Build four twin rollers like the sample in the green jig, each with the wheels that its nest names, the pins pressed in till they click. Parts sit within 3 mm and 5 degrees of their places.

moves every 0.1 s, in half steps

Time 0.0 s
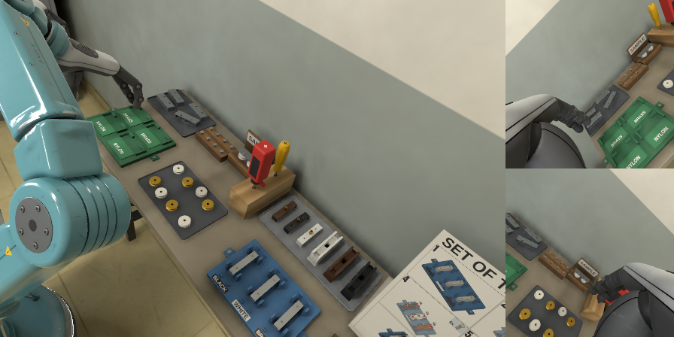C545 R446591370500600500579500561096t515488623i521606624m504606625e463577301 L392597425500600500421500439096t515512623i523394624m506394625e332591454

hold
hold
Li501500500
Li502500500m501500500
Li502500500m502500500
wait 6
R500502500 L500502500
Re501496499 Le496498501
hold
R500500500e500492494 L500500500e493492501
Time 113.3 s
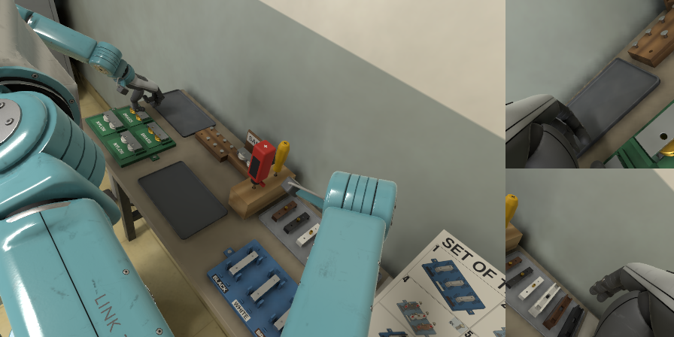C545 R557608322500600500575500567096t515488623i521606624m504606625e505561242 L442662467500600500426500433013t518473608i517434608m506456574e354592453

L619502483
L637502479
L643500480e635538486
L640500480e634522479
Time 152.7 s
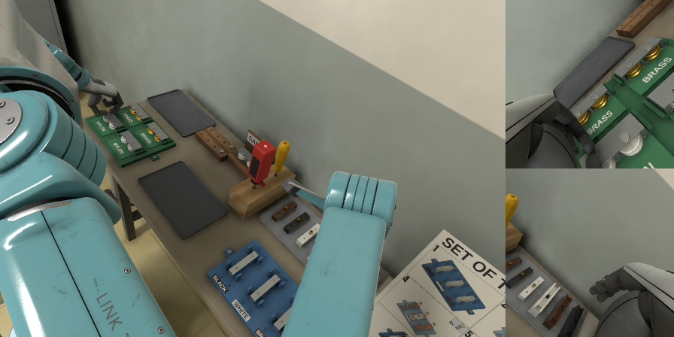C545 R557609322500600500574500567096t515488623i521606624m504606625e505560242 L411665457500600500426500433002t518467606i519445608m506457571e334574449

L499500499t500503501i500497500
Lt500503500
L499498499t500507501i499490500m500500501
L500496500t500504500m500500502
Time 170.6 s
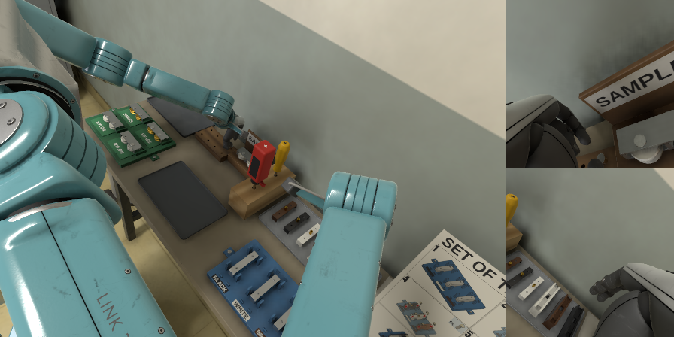C545 R557609322500600500574500567096t515488623i521606624m504606625e505561242 L512663438499600500460499408012t518472607i517434608m506457574e430600424

L500516500501498499500t500495500i501505500e503498497
L499528501e506496495
L500522503501498499500i501505500e504498496
Lt500498500i500505500e501500499
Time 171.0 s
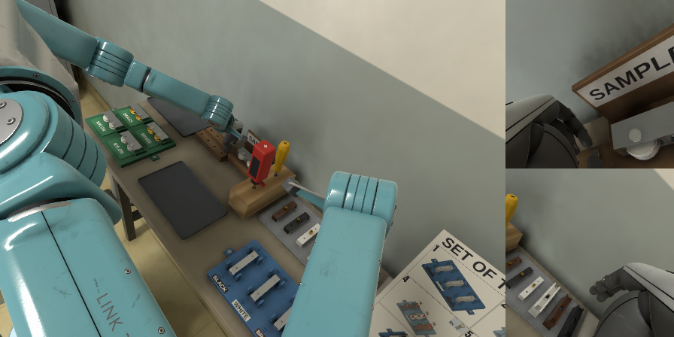C545 R557609322500600500575500567096t515488623i521606624m504606625e505561242 L512667439500600501461501408005t518468607i518439608m506457574e431600423

Li500505500
Lt500498500i500505500
Lt500497500i501505500
Lt500497500i501505500
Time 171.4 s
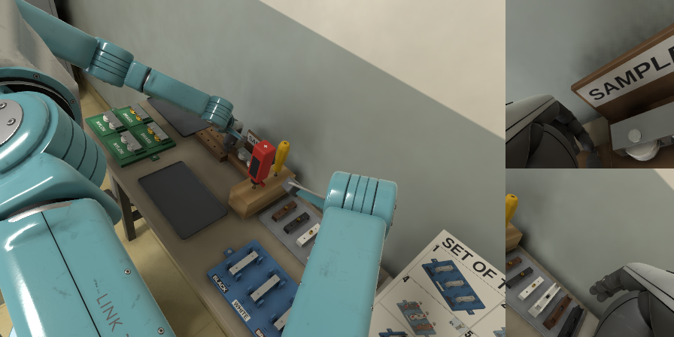C545 R557609322500600500574500567096t515488623i521606624m504606625e505561242 L512667439500600501462501408001t518466607i519444608m506457574e431600423

Lt500500499i500501499
Li500501498m500500498
L500504500m500500497
Lt500498499i500502499e503494503
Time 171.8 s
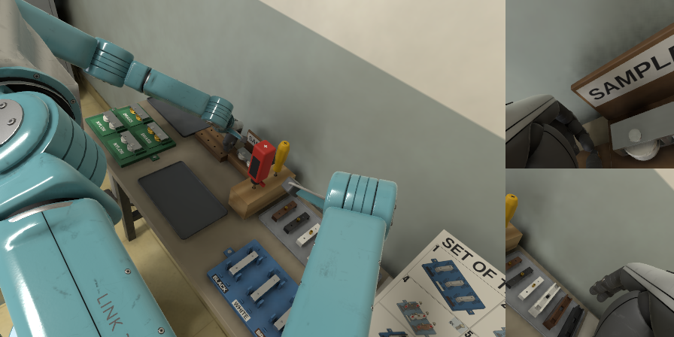C545 R557609322500600500574500567096t515488623i521606624m504606625e505561242 L512667439500600501462501408001t518466607i519444608m506456572e431600423

hold
hold
hold
L500496500
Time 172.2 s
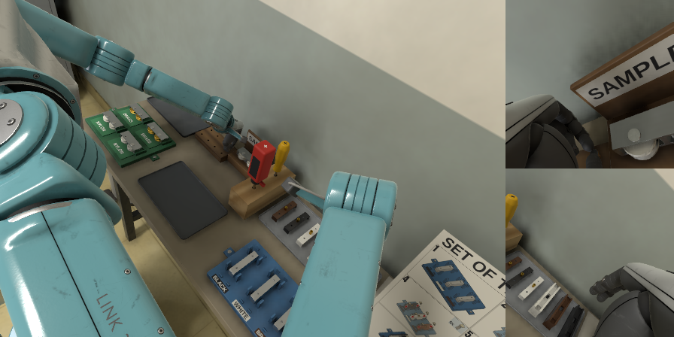C545 R557609322500600500574500567096t515488623i521606624m504606625e505561242 L512668439500600501461501408001t518466607i519444608m506457571e431599424

L500488500
L501478501e499488517
L496472501e493488525
L469472498500504500500e465502545
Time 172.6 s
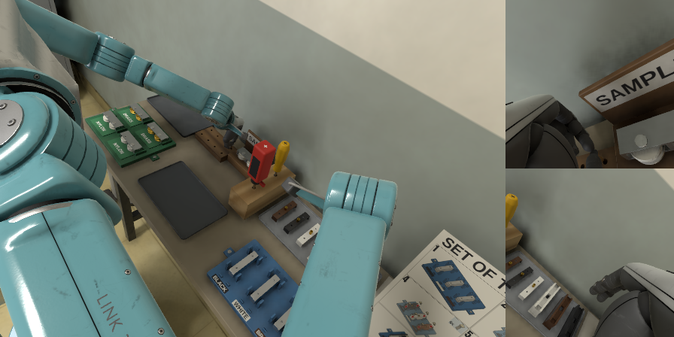C545 R557609322500600500574500567096t515488623i521606624m504606625e505561242 L511664439500600501462501408001t518466607i519444608m506457571e431598427

L434476495500510500500e431514564
L396488494499514501500e399520576
L369498494499518501500e378520577
L359502492499520501500e369512569
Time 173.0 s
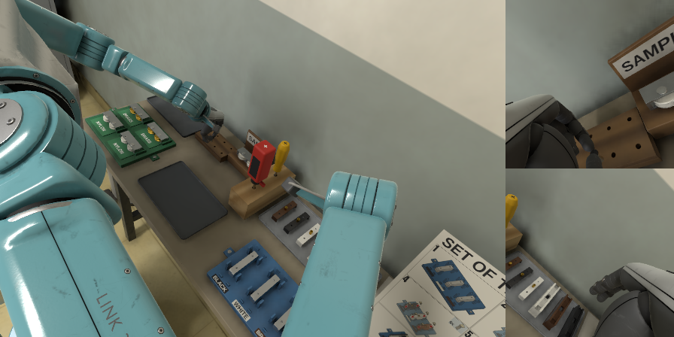C545 R557609322500600500574500567096t515488623i521606624m504606625e505561242 L492660438501600501453501412001t518466607i519444608m506457571e411601442

L355502490499520501500e369500558
L355502490499518501500e370490549
L356502492499518501500e370480538
L359502492499520501500e370470528
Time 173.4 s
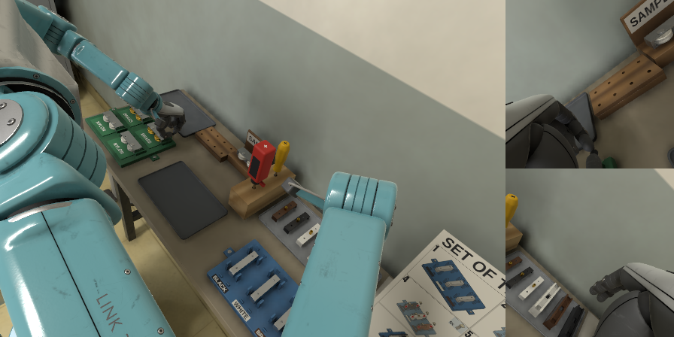C545 R557609322500600500574500567096t515488623i521606624m504606625e505561242 L462660436501600501441501419001t518466607i519444608m506457571e384599452

L363502491500520503500e373460520
L379504490500520503500e386456511
L403502493499518501500e405456505
L432502496499516501500e435464502
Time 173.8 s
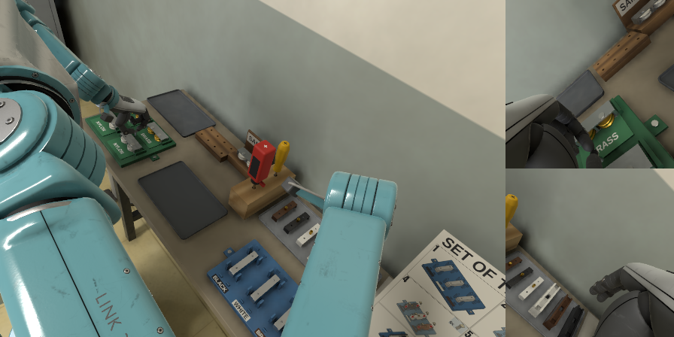C545 R557609322500600500574500567096t515488623i521606624m504606625e505561242 L436661434501600500430501429001t518466607i519444608m506457571e359591455

L458502498500512500500
L480500499500506500500
hold
hold
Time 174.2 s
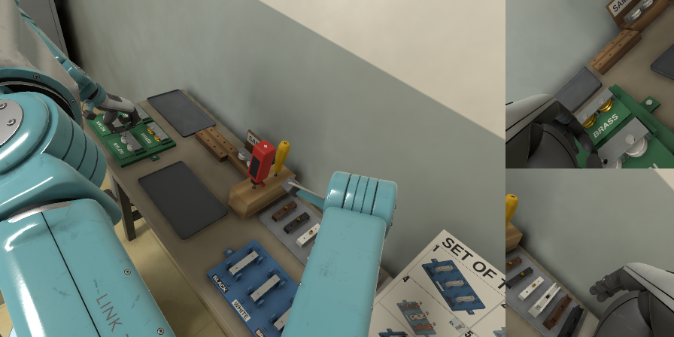C545 R557609322500600500575500567096t515488623i521606624m504606625e505561242 L431661434501600500426501433001t518466607i519444608m506457571e354587455

hold
hold
L500508503
L501514504
L501516504
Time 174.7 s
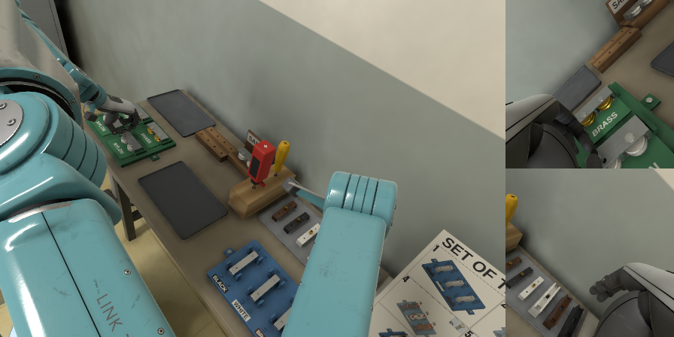C545 R557609322500600500575500567096t515488623i521606624m504606625e505561242 L431662434501600500426501432001t518466607i519444608m506457571e354588455

L501514501
L500514500
L500514500
L499512501
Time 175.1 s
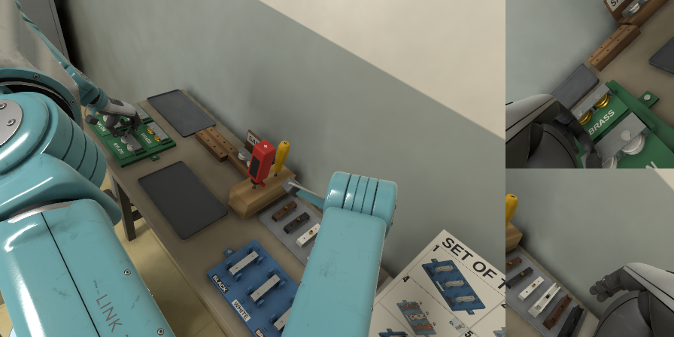C545 R557609322500600500574500567096t515488623i521606624m504606625e505561242 L431665435501600500426501433000t518466606i519444608m506457571e354589454

hold
hold
hold
L500502500m500500499
L501502501499502501500t500499500i500501500
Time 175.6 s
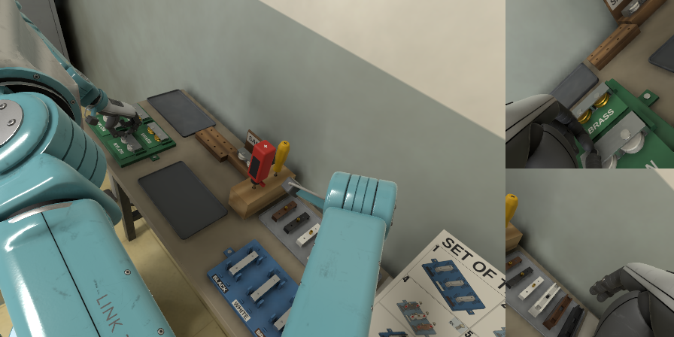C545 R557609322500600500574500567096t515488623i521606624m504606625e505561242 L431665435501600500426501433000t518466606i519444608m506456571e354589454

Lt500501500i500499500m500500501
Lt500502500i500498500m500500501
L499500501t500503501i500497500
L499500499t500503501i500497500
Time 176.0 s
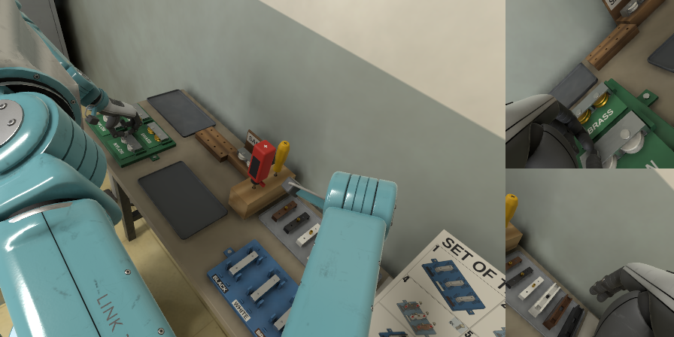C545 R557609322500600500574500567096t515488623i521606624m504606625e505561242 L431665435500600500426500433003t518468606i519442608m506456571e354589455

L499498499t500506501i499493500
L499494499t500504500i499492500m500500501
L503492503i499494500m500500502
L508492509m500500502
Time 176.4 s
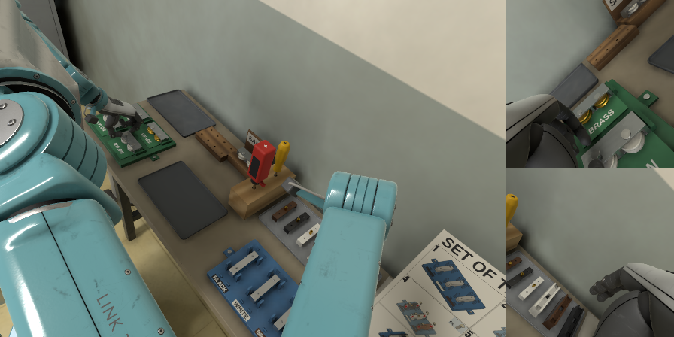C545 R557609322500600500574500567096t515488623i521606624m504606625e505561242 L431664435500600500426500433012t518473607i518434608m506457572e354588455

L515494514
L516498515t500499500m500500501
L509510510
L503522503
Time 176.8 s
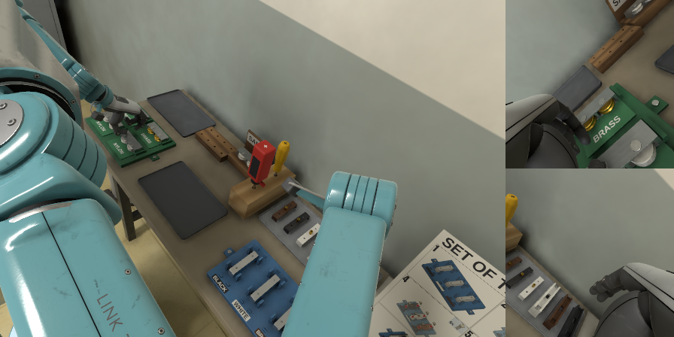C545 R557609322500600500575500567096t515488623i521606624m504606625e505561242 L434664438500600500426500433012t518472607i517434608m506457574e356588455

L500532500
L500536500
L500530503
L500522503
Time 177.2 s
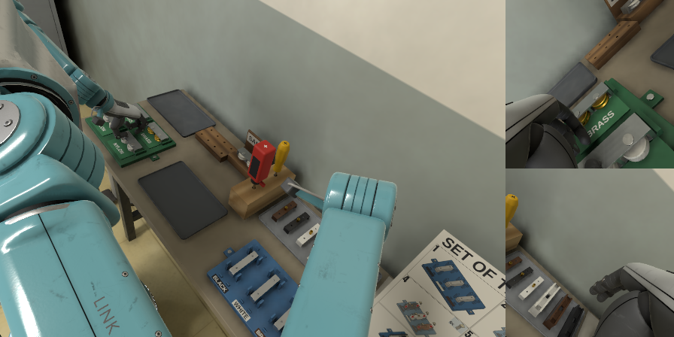C545 R557609322500600500574500567096t515488623i521606624m504606625e505561242 L433668437500600499425500433011t516471603i517434608m506457574e356590454

Lt502502504
hold
Lt503502505
L501510504t502509505i499494499
L501494504t501514505i499491499e504494504
L500482500t501514505
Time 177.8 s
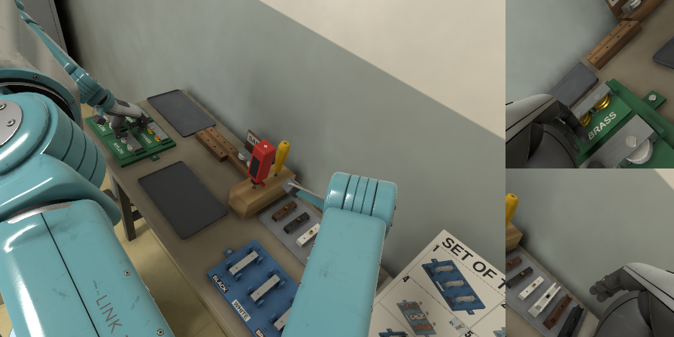C545 R557609322500600500575500567096t515488623i521606624m504606625e505561242 L434667438500600499425499433019t517476606i517428607m506457574e357589455

L499470499t501512502
L495460507501508499500t500502499
L492456521501526499500t499497498
L483454542500544500500t499495498
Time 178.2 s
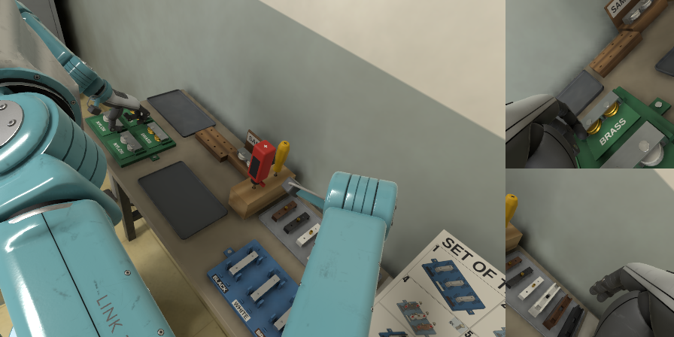C545 R557609322500600500574500567096t515488623i521606624m504606625e505561242 L433660439500600500420500440029t517485608i516425607m506457574e353583457

L471452564500558503500t499497499
L469454571499562501500
L475464560499554499500
L482474546499542499500
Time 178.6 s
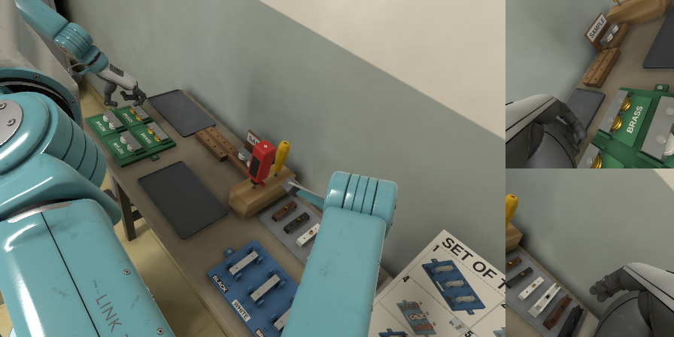C545 R557609322500600500574500567096t515488623i521606624m504606625e505561242 L427651452499600500403499477026t516482607i516425607m506457574e341567456

L484482539500538500500
L487484536500538500500
L488486532500540500500
L492488521499536499500
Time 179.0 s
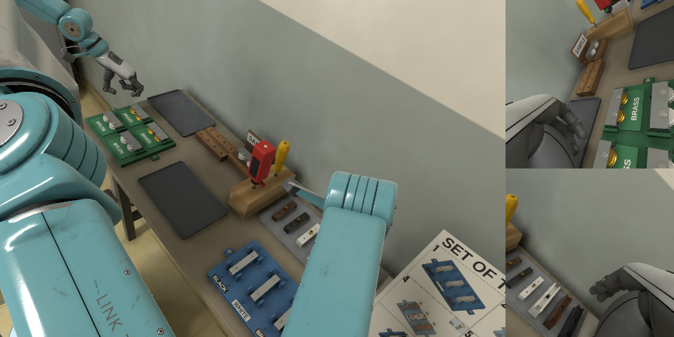C545 R557609322500600500575500567096t515488623i521606624m504606625e505561242 L424647460499600500400499504026t516482607i516425607m506457574e339563455

L495494510499522499500
hold
hold
L501500499
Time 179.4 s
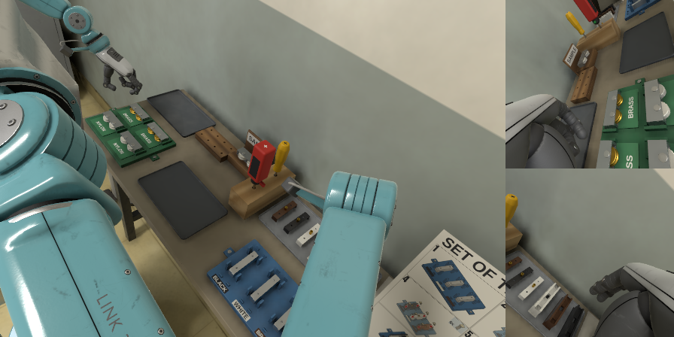C545 R557609322500600500575500567096t515488623i521606624m504606625e505561242 L423646461500600500401500514026t516482607i516425607m506457574e339563455

hold
hold
hold
hold
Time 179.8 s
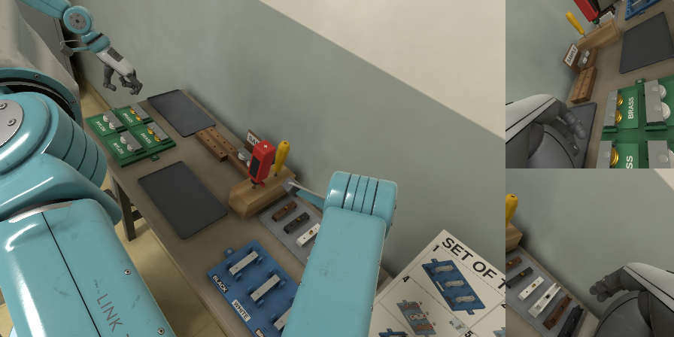C545 R557609322500600500574500567096t515488623i521606624m504606625e505561242 L424646461500600500401500514026t516482607i516425607m506457574e339563455

hold
hold
hold
hold
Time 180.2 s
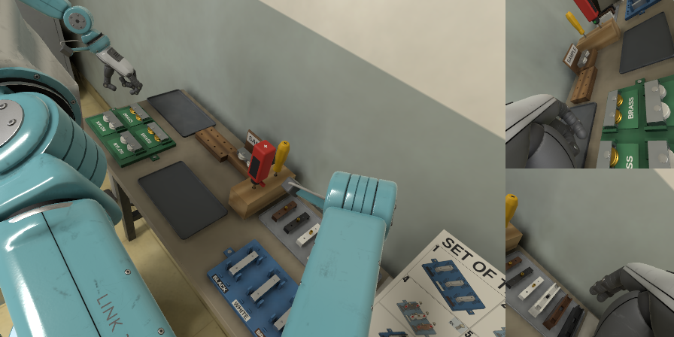C545 R557609322500600500574500567096t515488623i521606624m504606625e505561242 L424646461500600500401500514026t516482607i516425607m506457574e339563455

done
